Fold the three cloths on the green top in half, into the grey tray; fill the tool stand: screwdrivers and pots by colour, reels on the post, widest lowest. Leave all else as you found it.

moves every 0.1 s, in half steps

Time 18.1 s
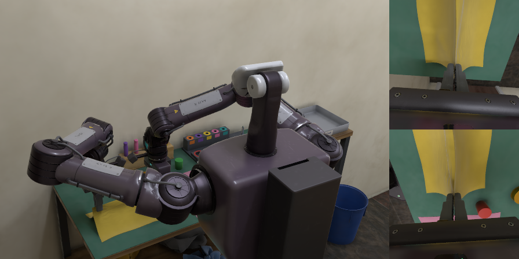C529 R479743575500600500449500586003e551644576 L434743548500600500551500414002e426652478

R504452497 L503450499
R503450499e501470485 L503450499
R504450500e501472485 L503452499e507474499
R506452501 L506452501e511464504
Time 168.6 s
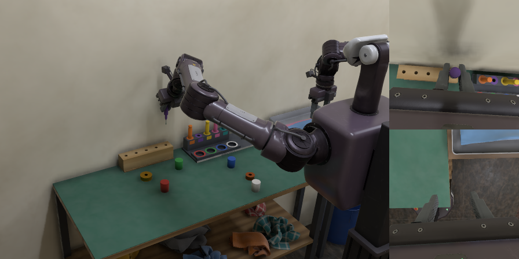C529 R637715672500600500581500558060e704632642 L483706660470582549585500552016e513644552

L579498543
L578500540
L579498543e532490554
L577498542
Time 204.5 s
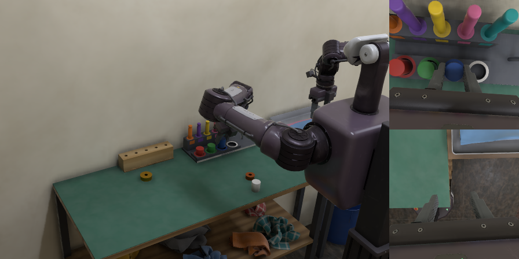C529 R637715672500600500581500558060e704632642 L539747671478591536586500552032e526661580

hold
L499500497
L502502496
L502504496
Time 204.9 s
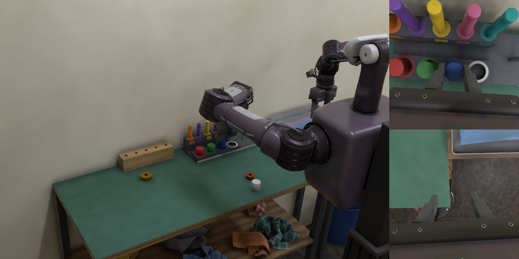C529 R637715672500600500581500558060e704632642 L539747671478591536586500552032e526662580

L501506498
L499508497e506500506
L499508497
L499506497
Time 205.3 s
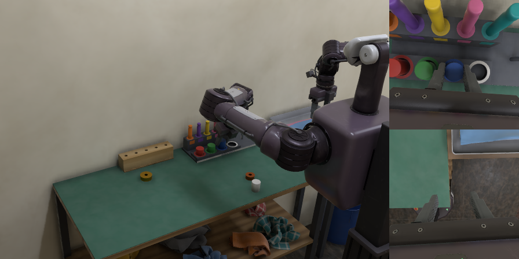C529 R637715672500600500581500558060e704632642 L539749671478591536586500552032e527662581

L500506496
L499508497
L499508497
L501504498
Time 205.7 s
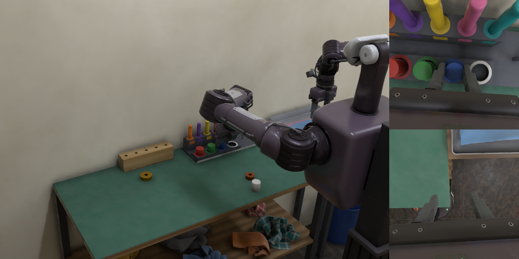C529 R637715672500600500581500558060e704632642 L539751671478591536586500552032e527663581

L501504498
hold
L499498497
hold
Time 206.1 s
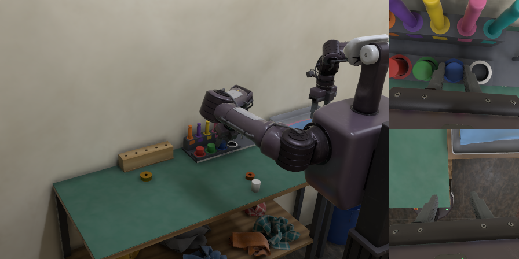C529 R637715672500600500581500558060e704632642 L539751671478591536586500552032e527663581

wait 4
L502498496500500500510
L502498496500500500508
hold
hold
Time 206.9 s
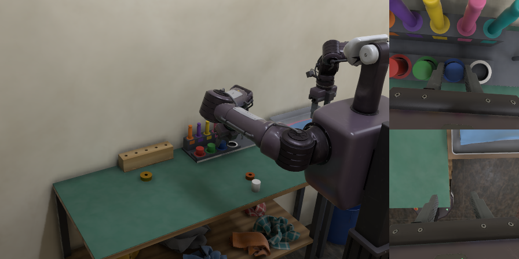C529 R637715672500600500581500558060e704632642 L540751671478591536586500552040e527663581

hold
L499500497
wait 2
L500488496
L501474494
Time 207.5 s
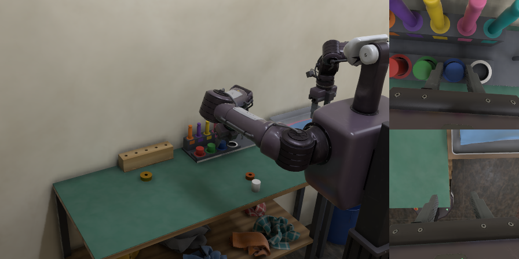C529 R637715672500600500581500558060e704632642 L540750671478591536586500552040e527663581

L501462494
L502456492
L504456484
L510460473500502500503
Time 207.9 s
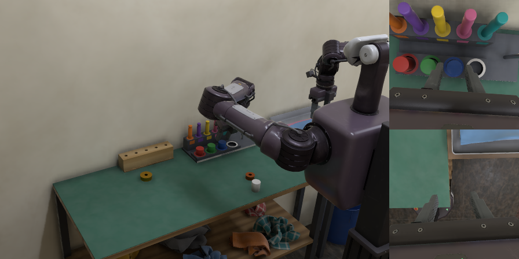C529 R637715672500600500581500558060e704632642 L540742669478591536586500552040e525659579

L520474451500510500500e480480473
L529488429500516500504
L533496418500518500500
L536500417500520500505
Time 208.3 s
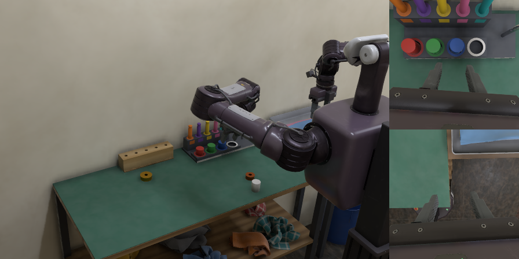C529 R637715672500600500581500558060e704632642 L546738655482590539591500542044e518655569

L535500419500520500500e474498456
L535500419498518499500e477496458
L535500419498518499500e479502459
L535502419500518500504e480502457
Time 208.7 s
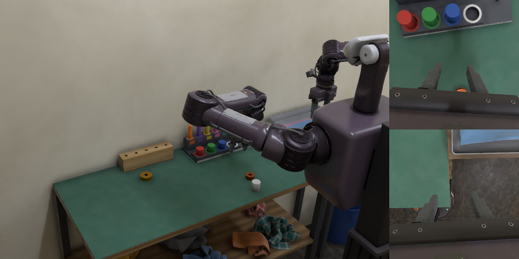C529 R637715672500600500581500558060e704632642 L554738637488591541596500529047e513655559

L535502419500518500500e482504458
L536500417498520499500e485506460
L536500417498520499500e486502458
L533502422500518500504
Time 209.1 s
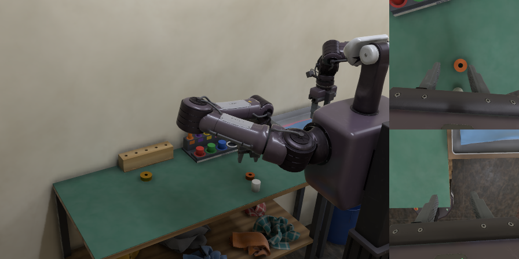C529 R637715672500600500581500558060e704632642 L562739619494591542599500514051e509655549

L526502444500512500500
L516504466500508500500
L512506474500506500500
L513506475498506499500e493516487
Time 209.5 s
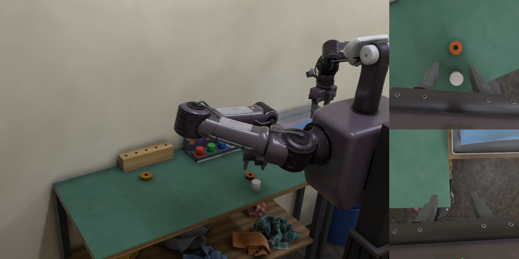C529 R637715672500600500581500558060e704632642 L566740610497590542600500506055e507657544

L516504475498508499500e491558488
L509508475500506500500e488586480
L502520480e494564481
L501528489e498532492
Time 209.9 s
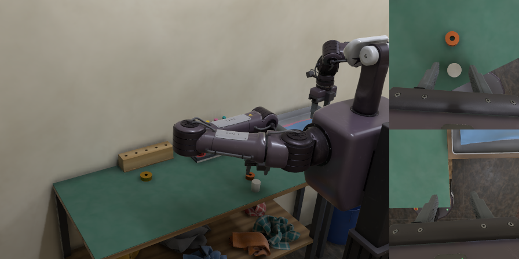C529 R637715672500600500581500558060e704633642 L568742605499591542600500503055e506670540

L505532496
L504534497
L501534498
L498530499
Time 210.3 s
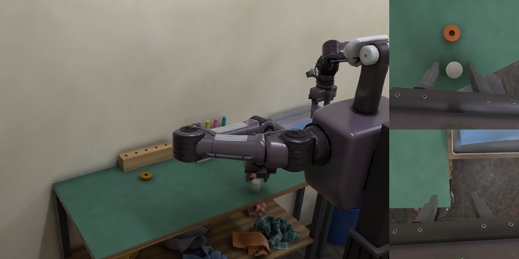C529 R637715672500600500581500558060e704632642 L569750605499591542600500502055e506675540

L499524497
L501516498
hold
hold
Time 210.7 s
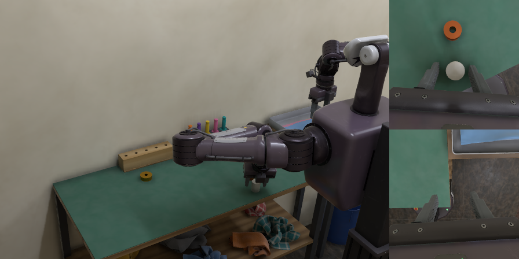C529 R637715672500600500581500558060e704632642 L569754605499591542600500502055e506677539

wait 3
L503498499
hold
hold
L501498498500500500495
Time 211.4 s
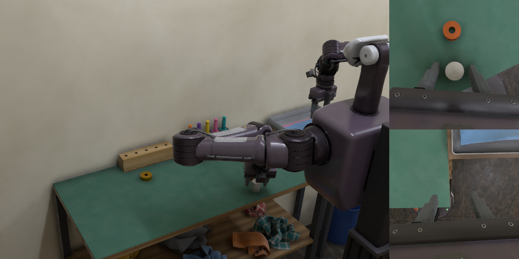C529 R637715672500600500581500558060e704632642 L569754605499591542600500502055e506677539

hold
hold
hold
L501500498500500500495
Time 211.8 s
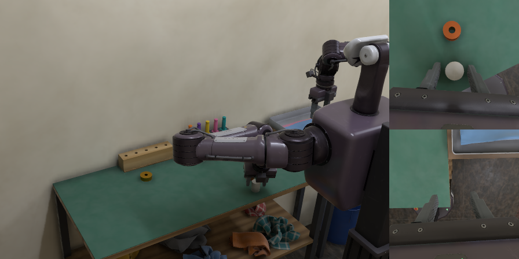C529 R637715672500600500581500558060e704632642 L569754605499591542600500502050e506677539

hold
L501498498500500500495
L501498498
L501498498502500501495
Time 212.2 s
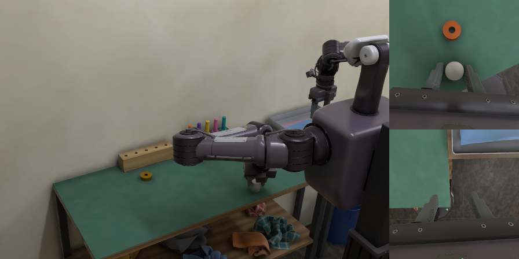C529 R637715672500600500581500558060e704632642 L569754605499591542600500502035e506677539

L501500498
L501500498500500500495
hold
L501498498500500500495
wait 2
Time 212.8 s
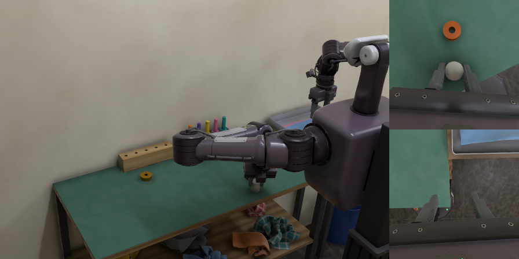C529 R637715672500600500581500558060e704632642 L569754605499591542600500502032e506677539

hold
L501488498
L501474498
L501460498
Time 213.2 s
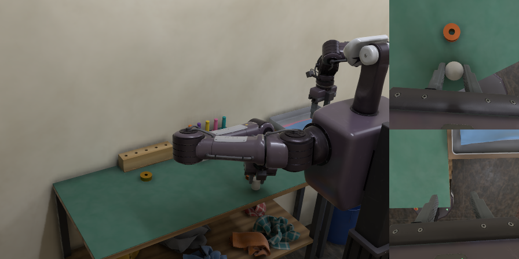C529 R637715672500600500581500558060e704632642 L569750605499591542600500502032e506676540

L500452500
L500450504
L497454514e501466519
Re495498502 L491468541499492502500e507460538
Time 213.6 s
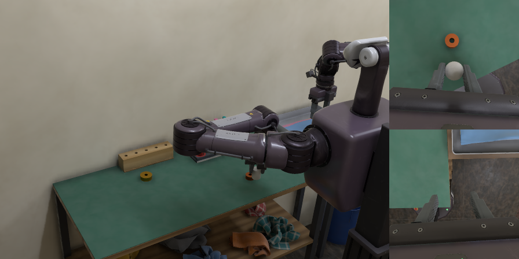C529 R637715672500600500581500558060e704633642 L568740608498591542600500503032e506669542

L484482567500484500500e512468552
L482490579500482500500e517476557
L482496579500484500500e518476551
L482494579502484501500e521480553
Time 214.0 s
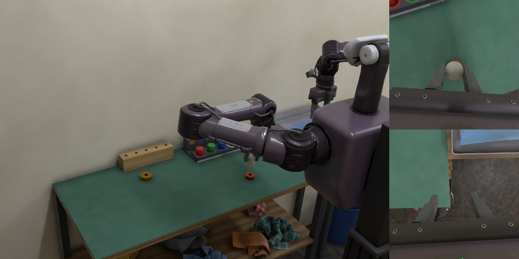C529 R637715673500600500581500558060e704632642 L564738626493591541599500516032e509663554

L480494578502484501500e522490551
L480496578500484500500e523498549
L480496578500482500500e527500551
L480496578502482501500e530498550
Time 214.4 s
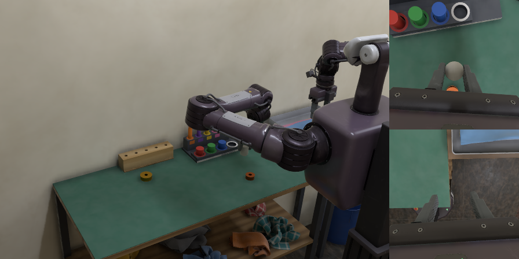C529 R637715672500600500581500558060e704632642 L559738644487591540596500530032e515661565

L482496579502484501500e532498549
L483494577502484501500e535500549
L481494576502484501500e538500548
L480494578500484500500
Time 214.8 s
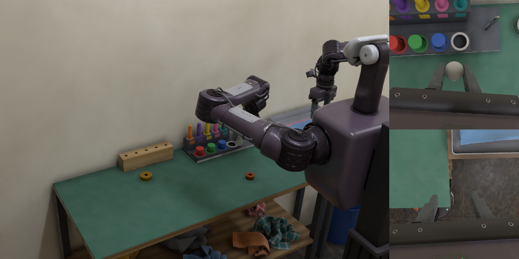C529 R637715672500600500581500558060e704632642 L555737662482591538591501541032e523661576

L481496576501484498500
L481502572503484499500
L483508561502486501500
L490516535502492501500
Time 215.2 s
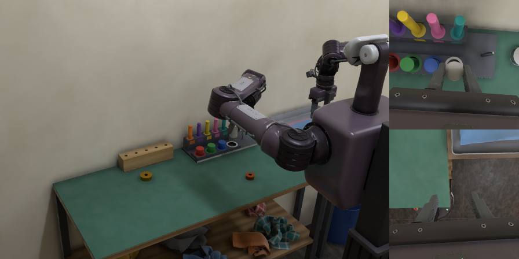C529 R637715673500600500581500558060e704632642 L551738677478591536586500551032e533662586

L496524511
L498528499
L499528497500500500500
L499524497
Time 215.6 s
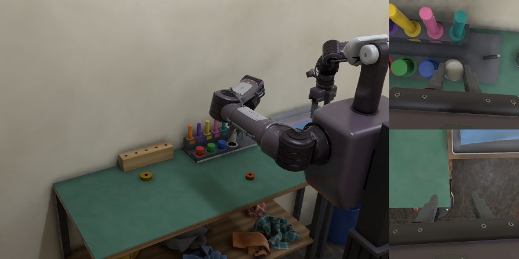C529 R637715672500600500581500558060e704632642 L551745678478591536586500552032e534666588

L499516497
hold
L500500496
hold
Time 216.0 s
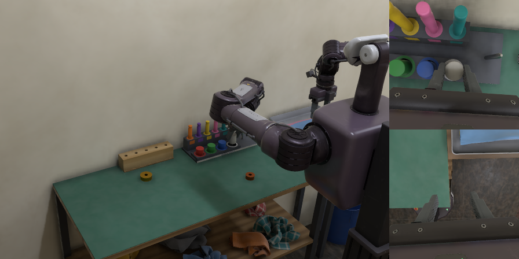C529 R637715672500600500581500558060e704632642 L551746678478591536586500552032e534667588

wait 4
L497498496
hold
hold
hold
L500500496
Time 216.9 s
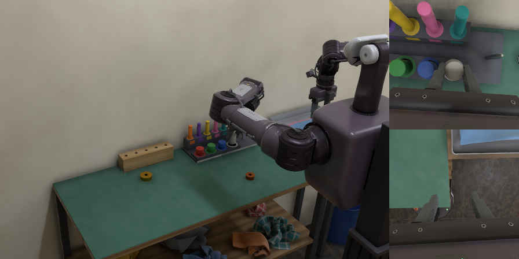C529 R637715672500600500581500558060e704632642 L551746678478591536586500552032e534667588

L500502496
L500504496
L500506496
L499508497
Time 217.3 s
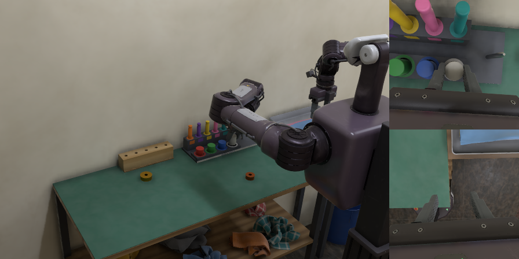C529 R637715672500600500581500558060e704632642 L551748678478591536586500552032e534668588

L499508497
L499506497
L499506497
L500506496
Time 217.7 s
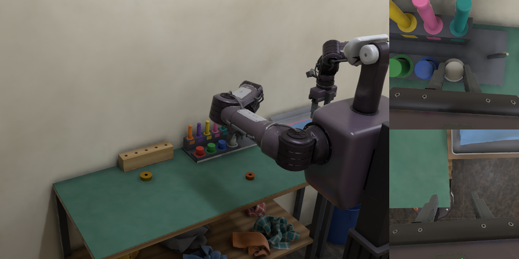C529 R637715672500600500581500558060e704632642 L551750678478591536586500552032e534669588

L500508496
L499508497
L499508497
L499506497
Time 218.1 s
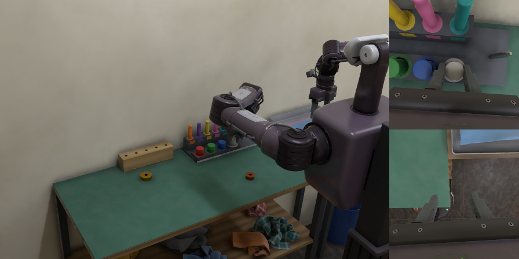C529 R637715672500600500581500558060e704632642 L551751678478591536586500552032e534670588

L499506497
L499498497
hold
hold
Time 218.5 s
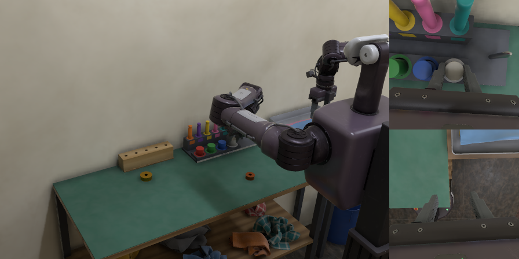C529 R637715673500600500581500558060e704632642 L551751678478591536586500552032e534670588

hold
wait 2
L500498496500500500510
L499498497501498498508
L499498497
